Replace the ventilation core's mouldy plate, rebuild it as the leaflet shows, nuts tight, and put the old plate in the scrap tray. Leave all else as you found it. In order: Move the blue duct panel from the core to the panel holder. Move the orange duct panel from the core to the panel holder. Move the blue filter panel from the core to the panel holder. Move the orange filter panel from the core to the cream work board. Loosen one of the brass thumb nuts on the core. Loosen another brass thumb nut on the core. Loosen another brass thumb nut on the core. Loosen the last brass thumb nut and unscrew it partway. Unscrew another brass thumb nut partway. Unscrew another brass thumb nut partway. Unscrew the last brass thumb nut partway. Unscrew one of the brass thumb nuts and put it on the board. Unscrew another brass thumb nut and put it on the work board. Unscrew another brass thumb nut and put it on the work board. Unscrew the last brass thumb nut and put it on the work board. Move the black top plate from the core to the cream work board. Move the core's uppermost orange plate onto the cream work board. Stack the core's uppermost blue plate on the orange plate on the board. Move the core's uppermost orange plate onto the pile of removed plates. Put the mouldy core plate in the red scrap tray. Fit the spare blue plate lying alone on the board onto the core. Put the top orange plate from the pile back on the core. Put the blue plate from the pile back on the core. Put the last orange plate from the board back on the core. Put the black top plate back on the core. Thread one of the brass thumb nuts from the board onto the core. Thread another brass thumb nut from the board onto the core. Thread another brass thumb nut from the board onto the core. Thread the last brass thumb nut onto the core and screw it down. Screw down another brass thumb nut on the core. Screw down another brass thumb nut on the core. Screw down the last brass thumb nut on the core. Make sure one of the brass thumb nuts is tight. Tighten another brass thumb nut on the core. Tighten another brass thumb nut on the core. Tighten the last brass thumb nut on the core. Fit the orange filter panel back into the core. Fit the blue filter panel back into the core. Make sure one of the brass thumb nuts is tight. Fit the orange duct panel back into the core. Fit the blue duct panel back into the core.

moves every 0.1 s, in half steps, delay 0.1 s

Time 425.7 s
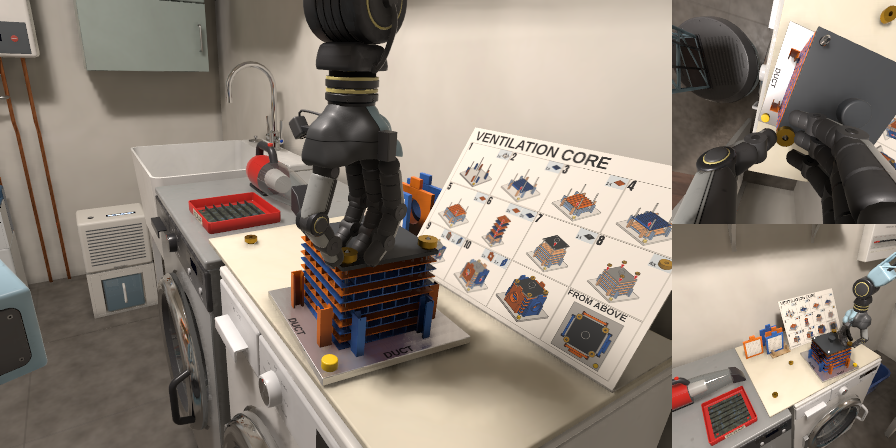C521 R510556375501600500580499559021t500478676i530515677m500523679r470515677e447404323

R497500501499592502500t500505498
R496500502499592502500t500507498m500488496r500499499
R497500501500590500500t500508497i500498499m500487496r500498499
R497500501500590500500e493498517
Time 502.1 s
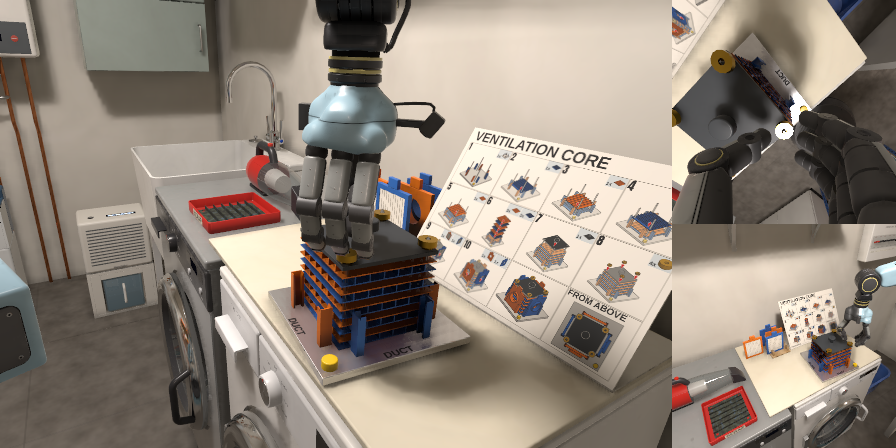C521 R510552376500600500469500405034t500471676i530527678m500528678r470527678e484448268

R497500501e502502501
Re501500503
hold
hold
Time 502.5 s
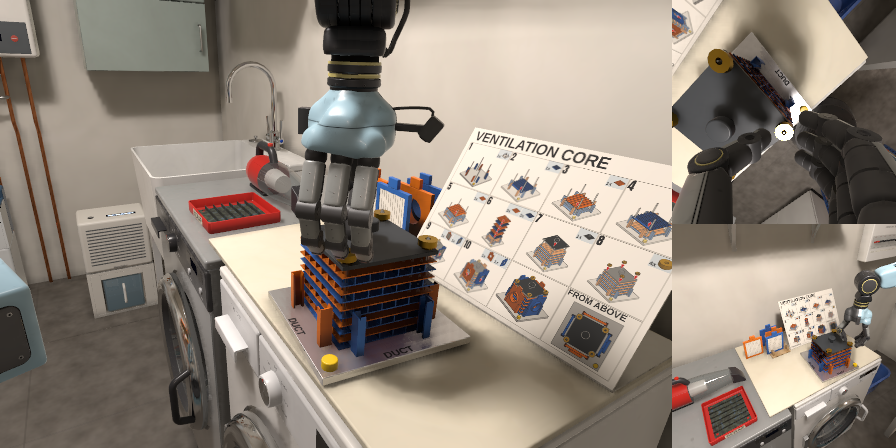C521 R510552376500600500468500405034t500471676i530527678m500528678r470527678e486450268

R502506501t500501500
R505514503t500504500i500497500m500497500r500496500
R503516502t500505500i500493500m500493500
R502514501498500499500t500505500i500491500m500490500r500495500
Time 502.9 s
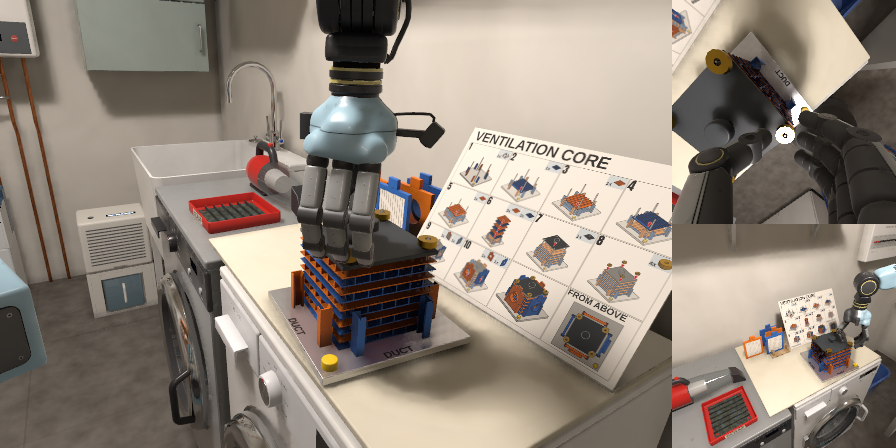C521 R511554376500600500468500405031t500472676i530526678m500527678r470526678e486451268

R500508500t500505500i500496500m500496500r500495500
R499506502500502500500t500505500i500496500m500502500r500495500
R499504502500522500500t500501500i500501500m500499500r500499500
R500502500500544500500t500503499i500498500m500495499r500500499
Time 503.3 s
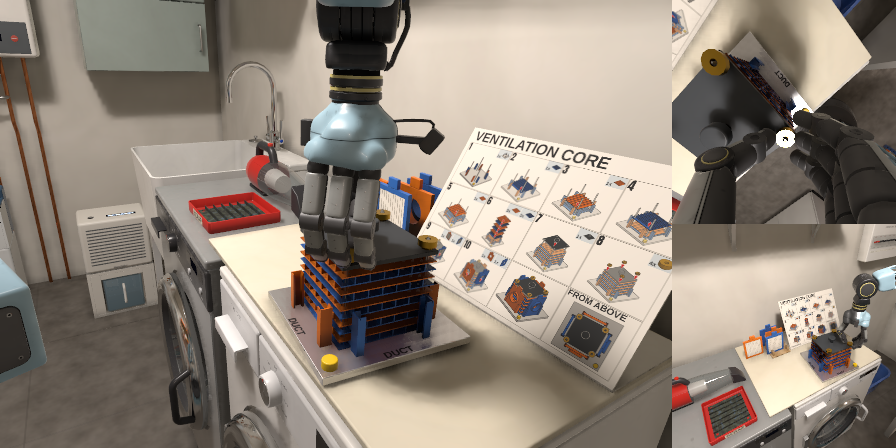C521 R511556376500600500466500406024t500477676i530519678m500525678r470520678e487451269

R500500500500566500500t500507497i500496499m500492498r500498499
R501500498500582500500t500511495i500494498m500490497r500496498e473454523
R500498500500592500500m500490497r500496499
R500498500500594500500t500509497i500497499m500489497r500496499
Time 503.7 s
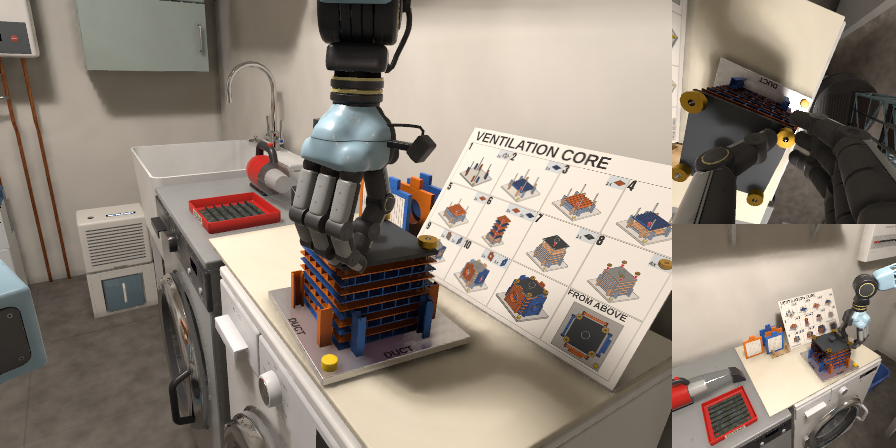C521 R511556376500600499423499436021t500480674i530515677m500524678r470518676e483443273

R501498498501596498500r500498500e465442537
R501498498501596498500
R499498497500596500500i500499500m500488497
R498498499500598500500r500499500
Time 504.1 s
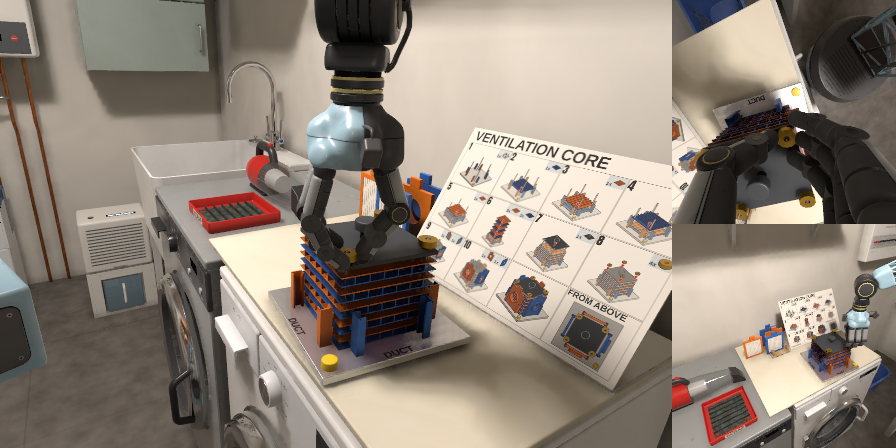C521 R511556376500600500400500502020t500481674i530513676m500525679r470515676e475431281

R498500499500598500500e459450550
R498500499500600500500
R500498500500600500500e462456554
R500498500501602498500
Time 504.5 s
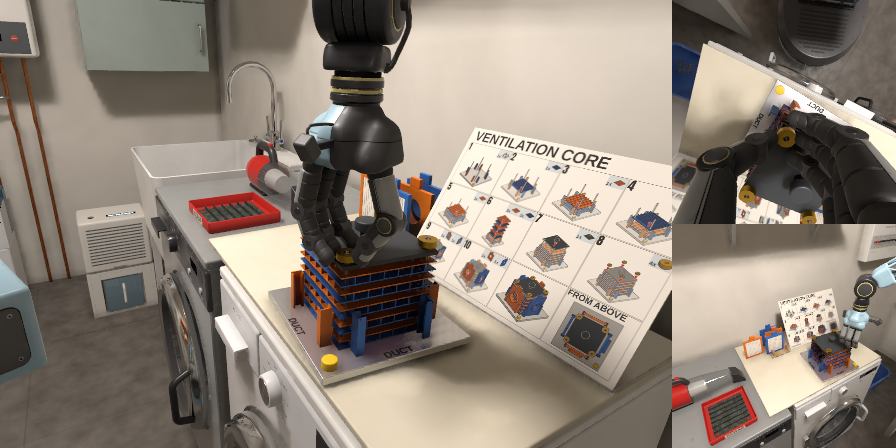C521 R511556375500600500428500569020t500480675i530513676m500524679r470514676e466419293

R498500499501604498500
R498500499500604500500e465468556
R500500500500604500500t500508498i500499500m500487496
R500500500500602500500
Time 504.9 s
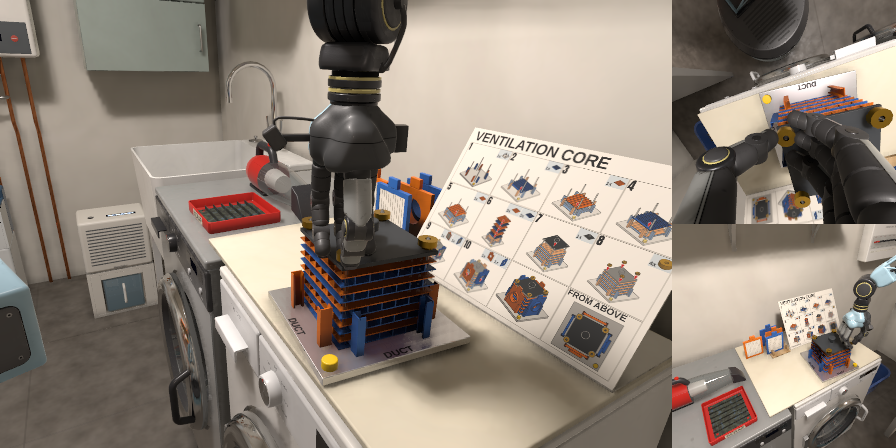C521 R510556375500600500496500600020t500480675i530513676m500524679r470514676e458411305

R499498502500600500500e473480547
R500500500500598500500
R500500500500596500500t500510497i500499500m500487496r500499500
R499500502500596500500e482488536
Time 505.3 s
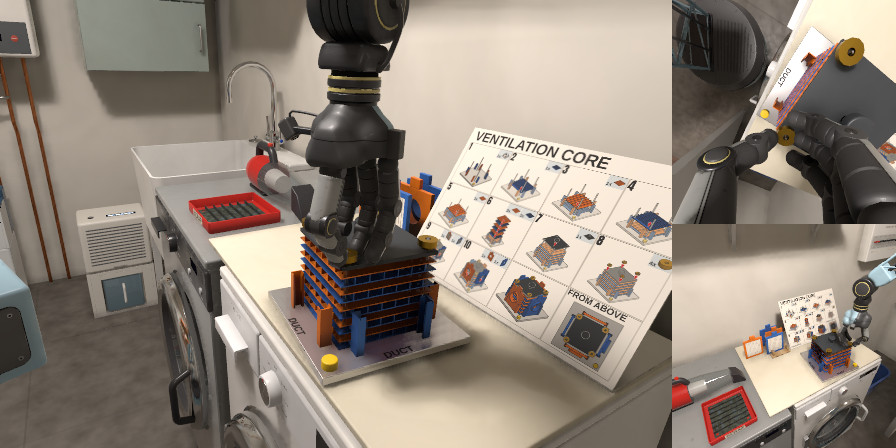C521 R510556375500600500565500576020t500480675i530512676m500524679r470514676e452406316

R502500501500596500500
R502500501500594500500
R501500503499592497500t500508497i500501500e487494527
R502500501499592497500t500507497m500489496r500501500
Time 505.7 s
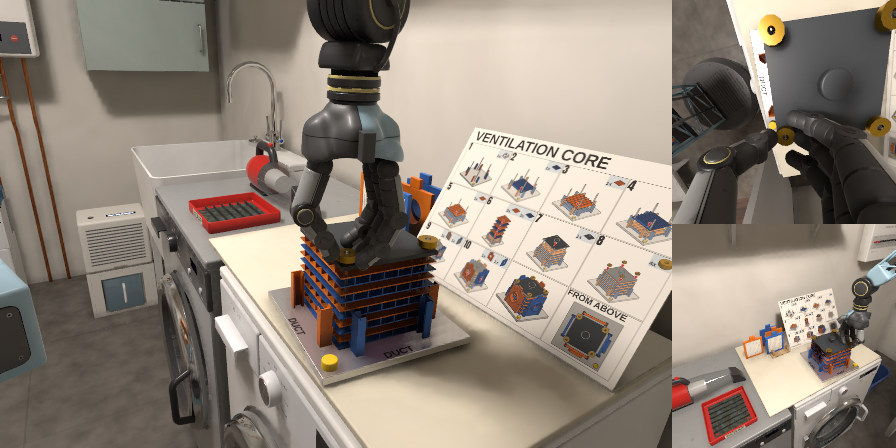C521 R510556375499600500599501515020t500480676i530511676m500523679r470514676e448404323

R502500501500592500500t500507498
R502502501500590500500i500501501m500489497
R502502501500590500500t500509497
R502500501500590500500i500499500r500499500
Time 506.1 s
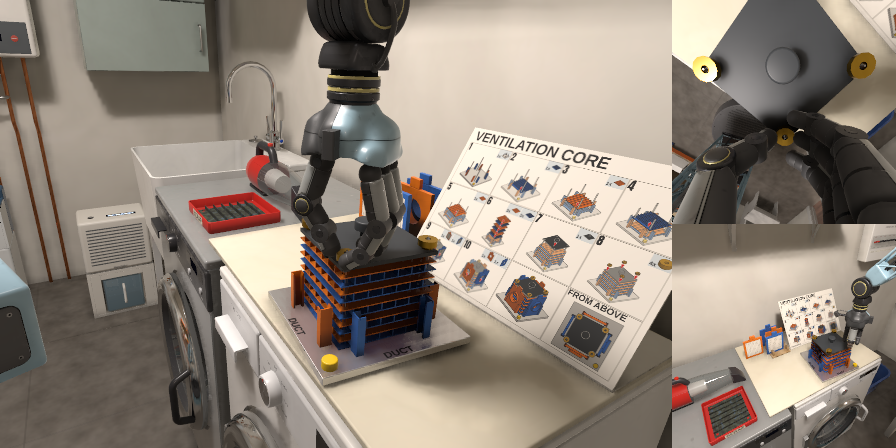C521 R510556376500600500587500450020t500479676i530513676m500523679r470514676e445403329

R502502501498592499500i500499499e493498517
R503502499498592499500t500508497r500500501
R503502499500592500500i500501500
R503502499500590500500
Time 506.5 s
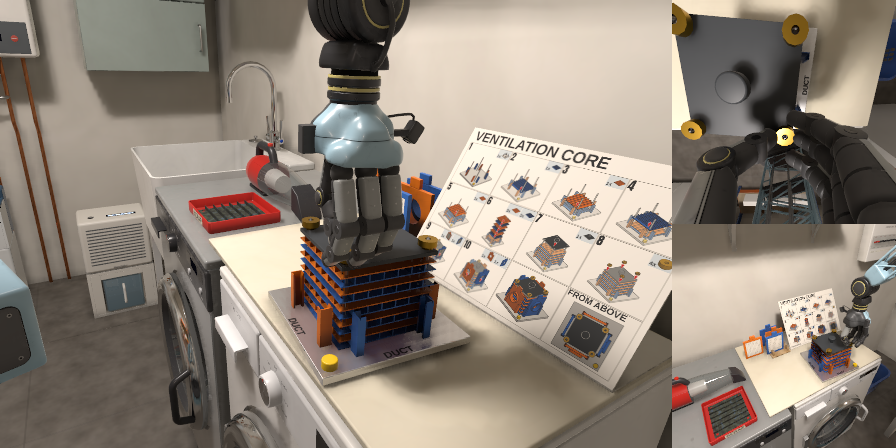C521 R510556376500600500535500406020t500479676i530512676m500523679r470514677e443402333

R503502499498590499500t500507498r500501500
R503502499498592499500m500490497
R504502498500592500500t500506498e496500511
R504502498500592500500
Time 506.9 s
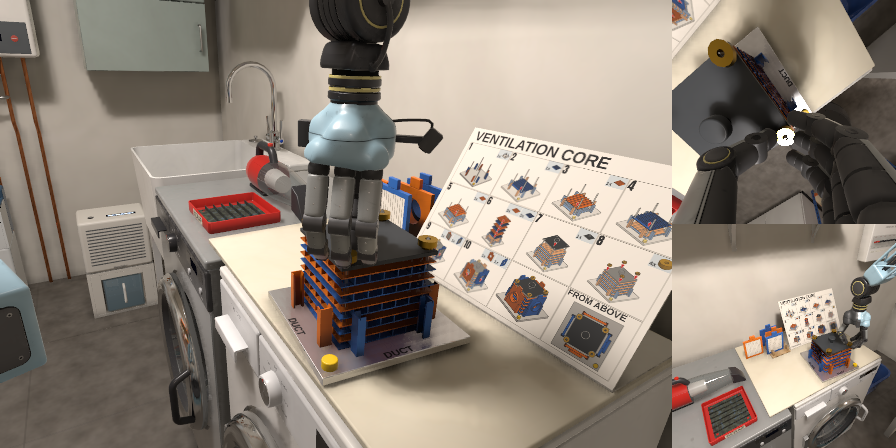C521 R510556376500600500468500405020t500479676i530513676m500523679r470515677e442402337

R502502497498590499500
R501502498498570499500
R501502498500534500500
hold
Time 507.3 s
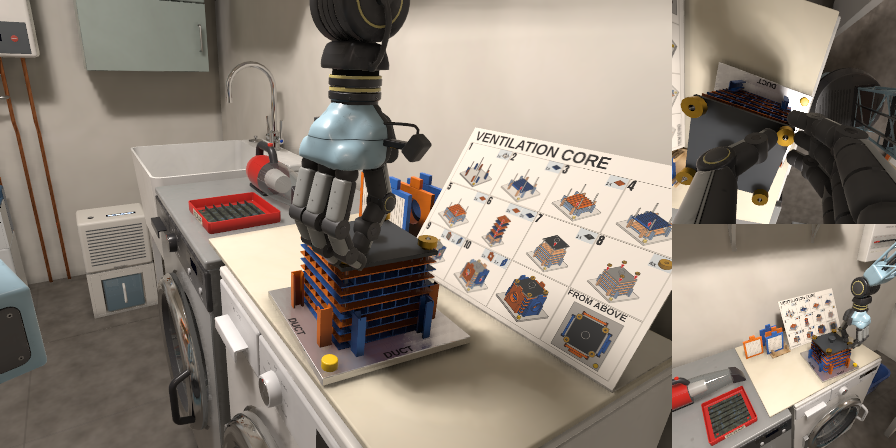C521 R511556376500600500422500437021t500479676i530513676m500523679r470515677e440402340

hold
hold
R501500498499500502500t500503499m500494498
R501498498t500499500m500499500
R501492498m500501500r500501500
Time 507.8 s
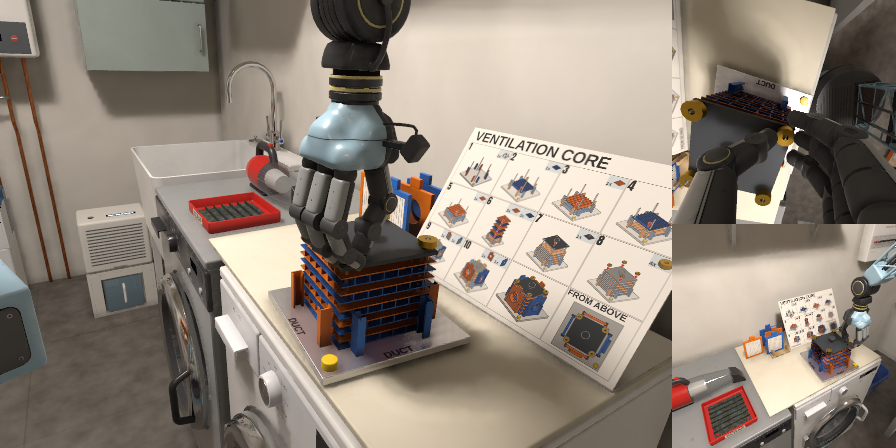C521 R511556376500600500422500438021t500479676i530513676m500524679r470515677e440402340

R501486498500496500500t500499500i500501500
R500484500500478500500t500499500i500502500m500501500r500502500
R497488501500456500500t500496500i500507501m500503500r500506501
R497494501500434500500t500493500i500512501m500505499r500510501
